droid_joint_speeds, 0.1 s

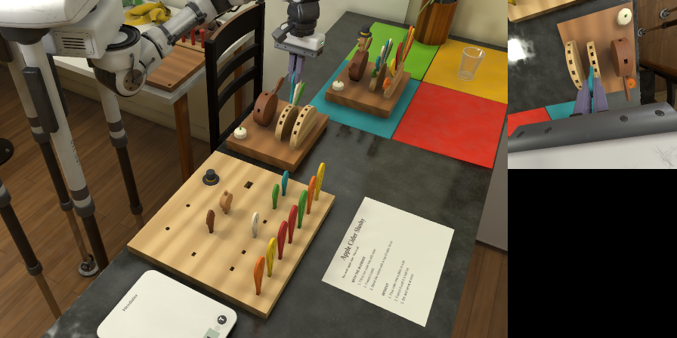R joints -53 108 68 97 63 106 61, 699 -12 196, -4 -10 -99, -92 39 0, 5. Torso joints 687. Base. Camera 691 -1056 844, -6 73 -68, 99 10 2

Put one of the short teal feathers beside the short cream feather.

[-0.07, -0.06, 0.03, 0.08, 0.05, -0.04, 0.03, 1.00, 0.000, 0.000, 0.000, 0.00]
